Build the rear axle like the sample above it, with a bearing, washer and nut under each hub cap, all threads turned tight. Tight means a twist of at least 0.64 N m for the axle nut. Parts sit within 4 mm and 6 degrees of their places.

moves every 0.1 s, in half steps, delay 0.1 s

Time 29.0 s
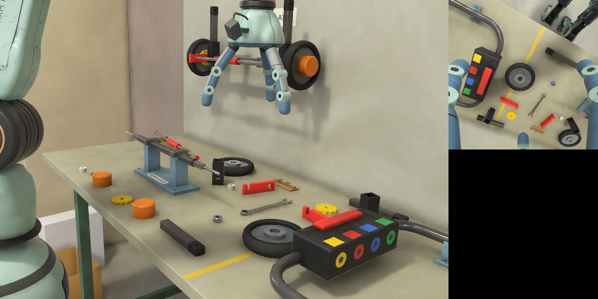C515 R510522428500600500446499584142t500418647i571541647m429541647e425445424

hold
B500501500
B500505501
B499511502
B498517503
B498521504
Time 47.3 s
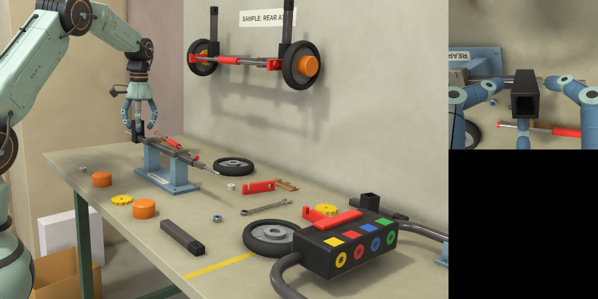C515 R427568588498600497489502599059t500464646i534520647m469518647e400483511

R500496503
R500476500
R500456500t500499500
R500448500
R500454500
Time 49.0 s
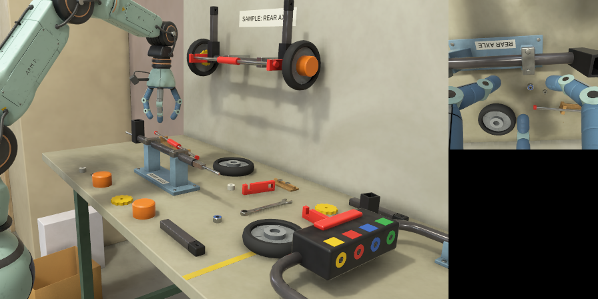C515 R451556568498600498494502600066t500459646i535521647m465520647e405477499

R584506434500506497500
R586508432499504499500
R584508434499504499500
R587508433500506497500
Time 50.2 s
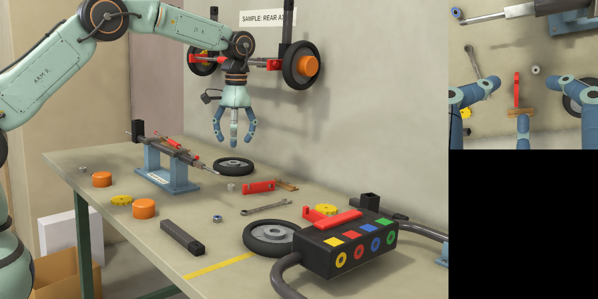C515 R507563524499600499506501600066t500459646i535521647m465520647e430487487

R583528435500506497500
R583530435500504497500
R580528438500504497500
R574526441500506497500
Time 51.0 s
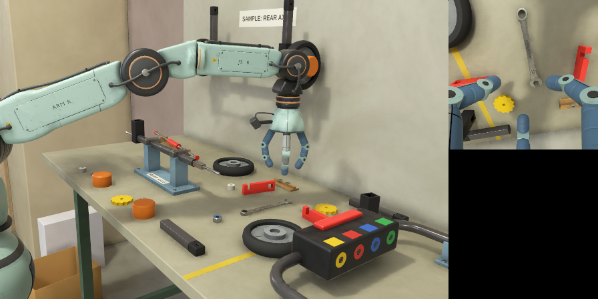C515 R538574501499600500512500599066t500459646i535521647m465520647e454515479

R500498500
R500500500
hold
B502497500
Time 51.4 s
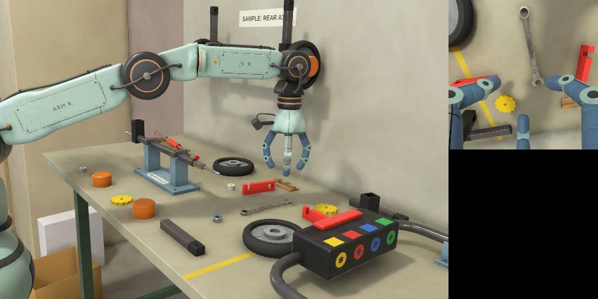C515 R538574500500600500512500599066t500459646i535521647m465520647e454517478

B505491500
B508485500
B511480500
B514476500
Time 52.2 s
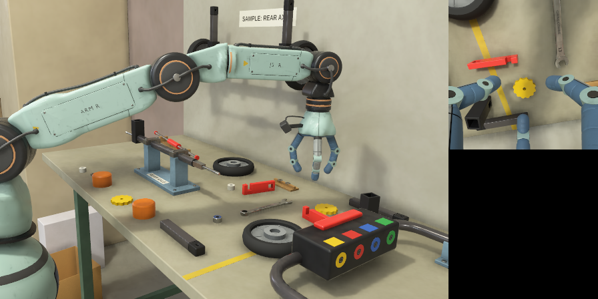C515 R556574493500600500512500599066t500459646i535521647m465520647e471517471

B520465500
B520466500
B519467500
B517470500
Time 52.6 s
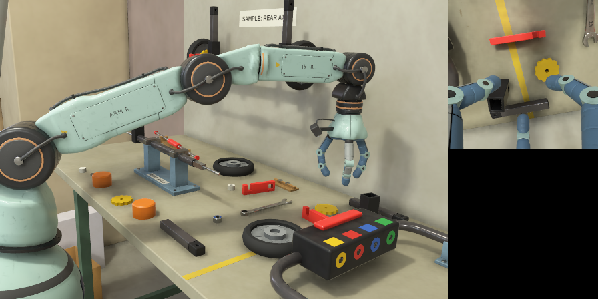C515 R573574485500600500512500599066t500459646i535521647m465520647e487517464

B515474500
B513478500
B510484500
B506489500
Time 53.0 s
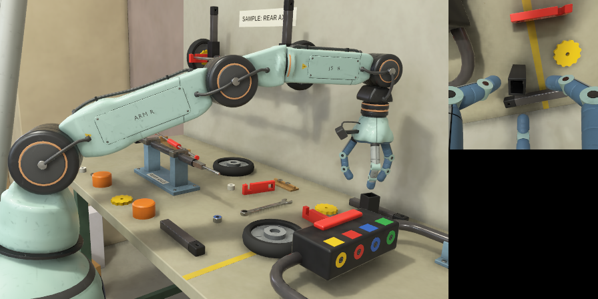C515 R585574480500600500512500599066t500459646i535521647m465520647e501517458

B503495500
hold
hold
hold
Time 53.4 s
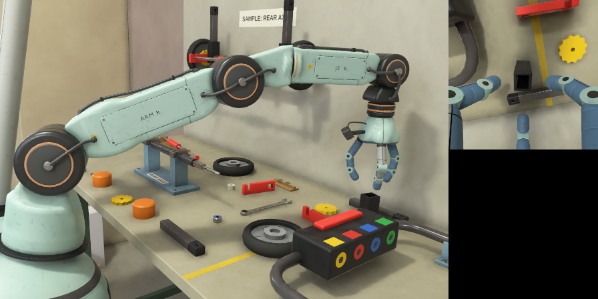C515 R586574480500600500512500599066t500459646i535521647m465520647e503517458

hold
R501512496
R501522493500502500500
R501516493
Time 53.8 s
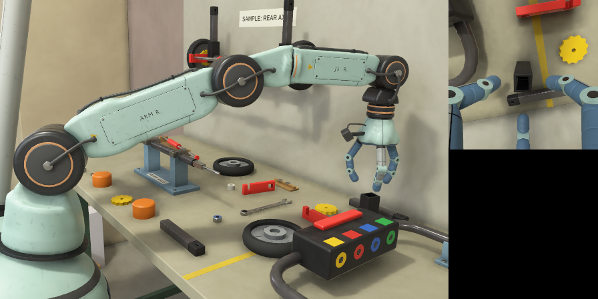C515 R586576479500600500512500599066t500459646i535521647m465520647e503517458

R500504497
hold
hold
R499518501500504500500
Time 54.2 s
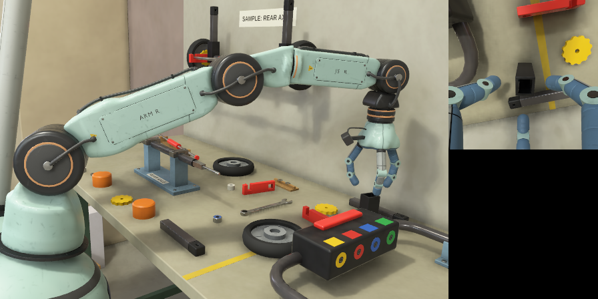C515 R587577478500600500513500599066t500459646i535521647m465520647e502516457

R494536503500508500500
R496542502
R500538500
R500534500
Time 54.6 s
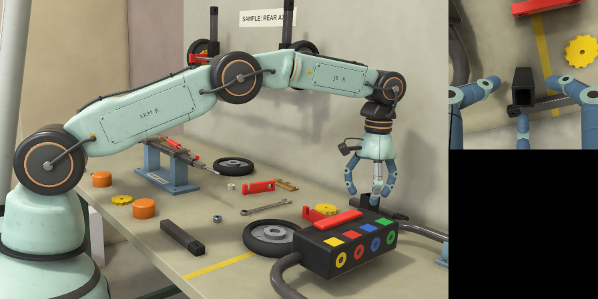C515 R586584479500600500516500599066t500459646i535521647m465520647e502515458

R500526500
R500514500
hold
hold
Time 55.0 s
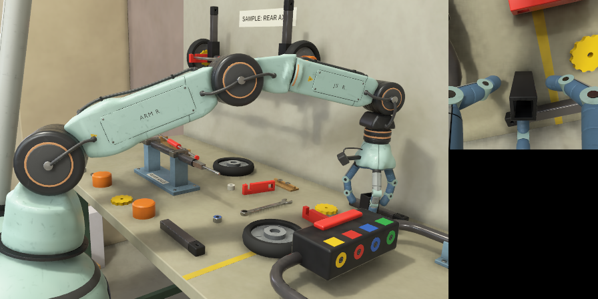C515 R586589479500600500516500599066t500459646i535521647m465520647e502516458

Rt500504500i496497500m504498500
hold
Rt500504500i496497500m504498500
Rt500504500i496498500m504497500
Rt500504500i496498500m504497500
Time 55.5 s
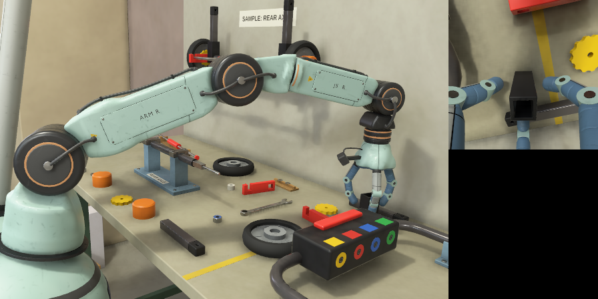C515 R586589479500600500516500599058t500463646i532518647m468518647e502516458

Rt500504500i496498500m504497500
Rt500504500i496498500m504498500
Rt500504500i496498500m504498500
Rt500504500i496498500m504498500
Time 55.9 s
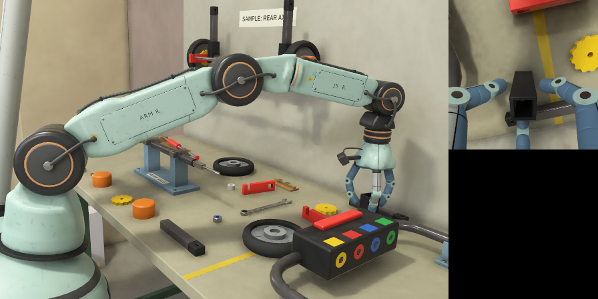C515 R586589479500600500516500599047t500468646i527516647m473515647e502516458

Rt500504500i496498500m504498500
Rt500504500i496497500m504498500
Rt500504500i496497500m504498500
Rt500504500i496497500m504498500
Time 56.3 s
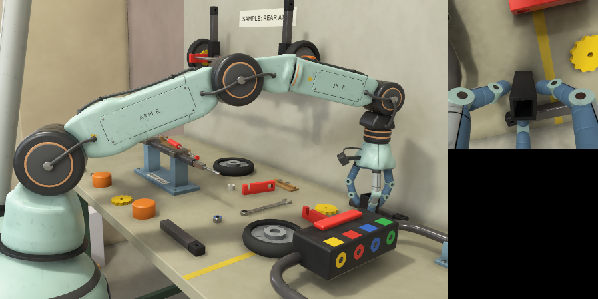C515 R586589479500600500516500599037t500473646i523513647m477513647e502516458

Rt500504500i495498500m504498500
Rt500501500i498499499m501499499
Rt500510496i486492493m513492493
Rt500519491i475485485m525486485
Rt500526486i469481478m532482478
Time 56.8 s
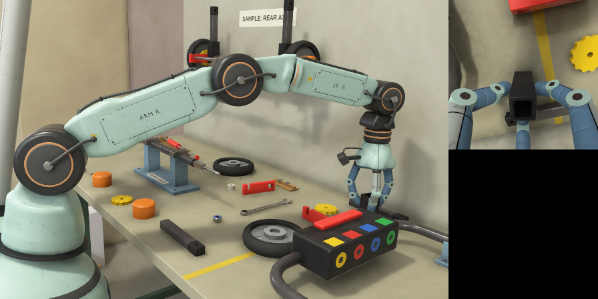C515 R586589479500600500516500599032t500475647i520512647m479511646e502516458

Rm528485482
Ri471480479m524487484
Ri472479479m522489486
hold
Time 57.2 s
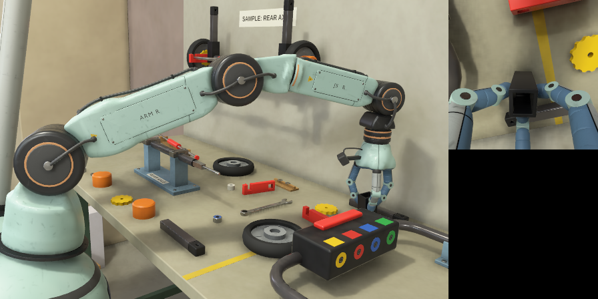C515 R586589479500600500516500599024t500477645i518512645m486507643e502516458

hold
Ri473478479m522489487
hold
hold
Ri473477478
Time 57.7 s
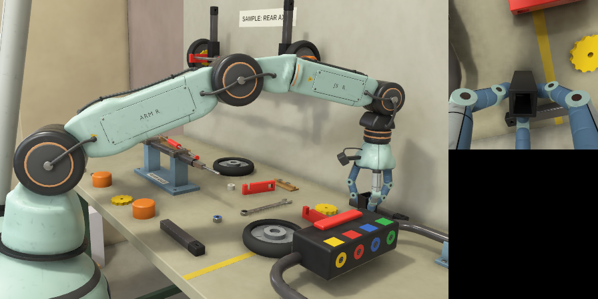C515 R586589479500600500516500599024t500477645i518512645m486507644e502516458

hold
hold
Ri473476478m521490487
hold
hold
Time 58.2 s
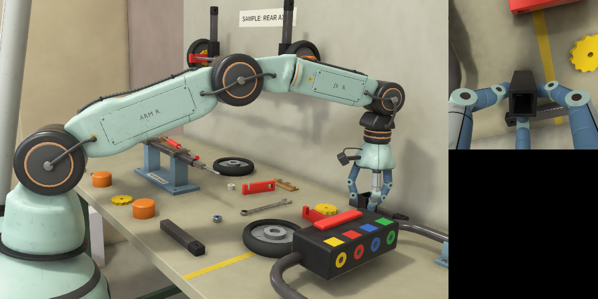C515 R586589479500600500516500599024t500477645i519512645m487507644e502516458

R500476500
R497452500500502500500t500525487i473475478m520490488
R486448500500512500500
R473458502500526500500
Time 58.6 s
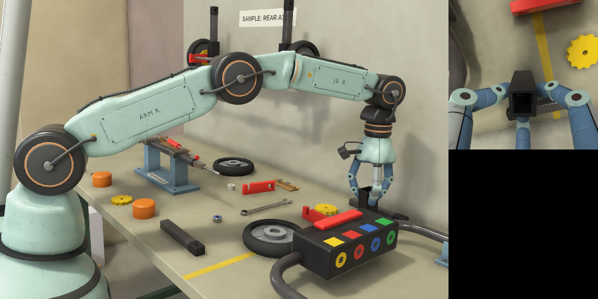C515 R586584479500600500517500599024t500477645i519511646m487508644e502515458

R459470506500540500500t500525486i474475478m519491489
R448480506500548500500
R444484508500552500500
R442484506500554500500
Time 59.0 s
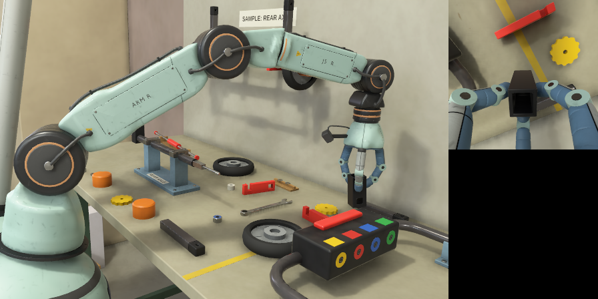C515 R577577480500600500544500590024t500477645i519511646m487508644e494501458

R442484506500554500500i474475478m517491490
R442486506501554501500
R442486506501554501500
R444484508500554500500i474474478m517492491
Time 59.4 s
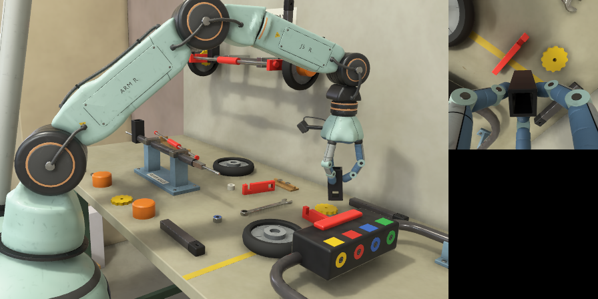C515 R565574481500600500576500565024t500477645i519511646m487508644e484489458

R444484508500554500500
R442484506501554501500
R445486506501554501500i474474477m516492491
R445486506500554500500
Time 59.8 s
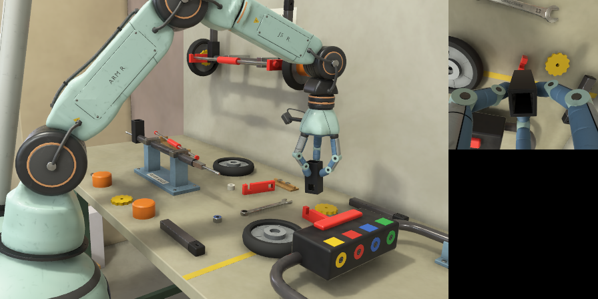C515 R552570482501600500596499528025t500477645i519511646m487508644e473479457

R445484506500554500500t501525486m515492491
R442484506501554501500
R442486506501554501500t501525486i474474477m514493492
R445486506501554501500
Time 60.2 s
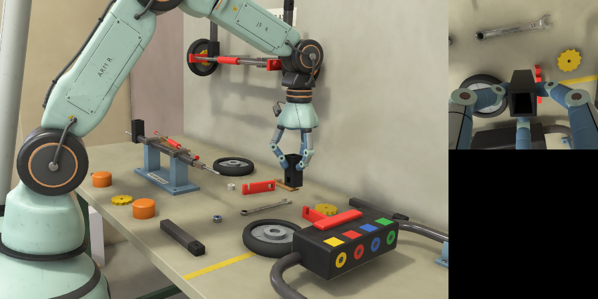C515 R539567484501600500599499487025t500477645i519511646m487508644e463472456

R442486506500554503500
R442486506499554501500t501525486m513493493
R445484506500554500500
R444484508500554500500
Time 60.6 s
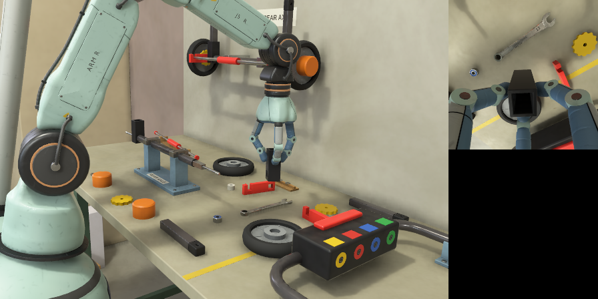C515 R527564485500600500586500448025t500477645i520511646m487508644e453467453

R442484506501556501500
R444486508501554501500t501525487i474473477m512494494
R445486506501554501500t501525486
R444486508500554500500
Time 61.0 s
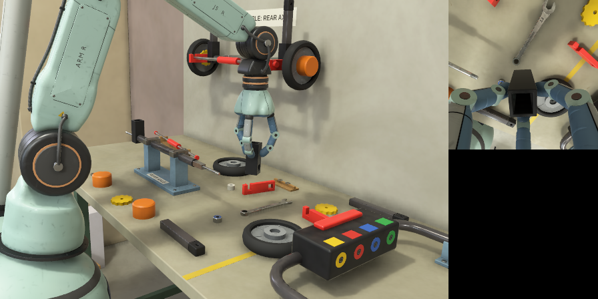C515 R514561486500600500557500418025t500477645i519511646m487508644e443463450

R442484506500554500500
R446488505501550501500t501525486m511494494
R462504505501536501500
R476518508499522501500t501520490i479478483m505497498
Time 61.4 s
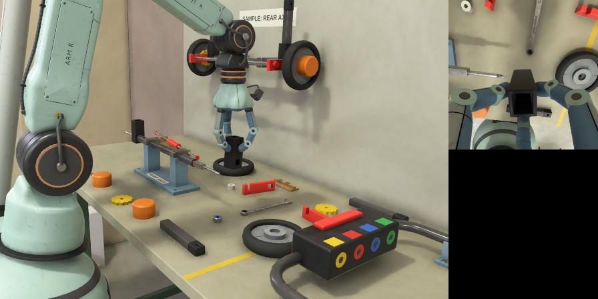C515 R502558488501600500521500402025t500477645i519511646m487508644e434460445

R490514505t501518492i481479486m503498499
R499504501501502501500t501520491i481479485
Rt501521489i479478483
hold
